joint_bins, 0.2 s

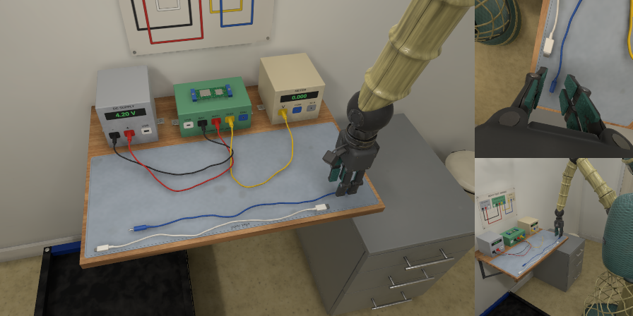R joints 144 27 -25 127 -28 -11 115, 480 -505 58, 0 0 -100, 84 -55 0, 35. Torso joints 678. Camera 289 66 755, 46 -48 -75, -71 -70 1

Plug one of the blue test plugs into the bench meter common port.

115 130 132 124 130 136 127 79 128
